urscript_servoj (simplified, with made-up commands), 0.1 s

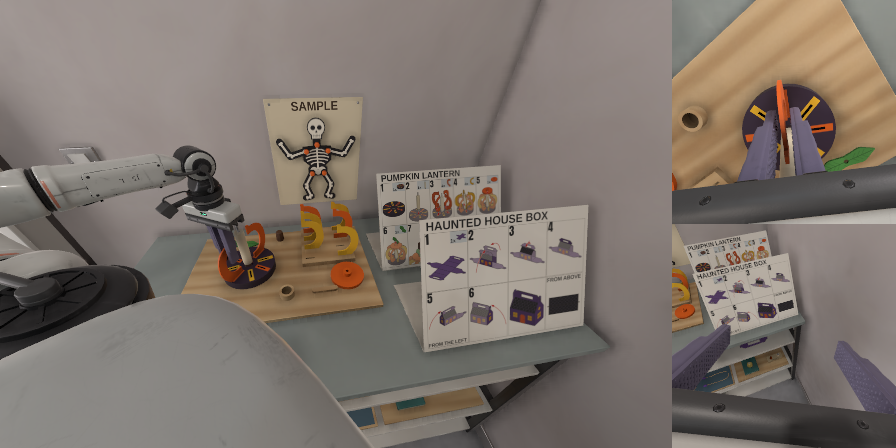R joints 78 105 -15 112 -47 88 7, 311 -353 512, 69 46 -57, 48 -87 -12, 128. L joints 81 118 -86 111 -87 85 -160, 215 580 112, 0 0 -100, -45 89 0, 16. Torso joints 401. Base. Head 47 36. Camera 129 65 536, 55 60 -58, 74 -68 0
right: servoj([1.3557, 1.8283, -0.2607, 1.9547, -0.8226, 1.5408, 0.1155])
right: rq_move(0)
left: servoj([1.4114, 2.0651, -1.4984, 1.9393, -1.5220, 1.4845, -2.7993])
left: rq_move(224)
set_torso([0.401])
set_base([0.000, 0.000, 0.0000])
set_head([0.8275, 0.6243])

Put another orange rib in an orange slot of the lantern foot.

left: servoj([1.4115, 2.0651, -1.4970, 1.9388, -1.5211, 1.4863, -2.7997])
left: rq_move(218)
set_base([0.000, 0.000, 0.0001])
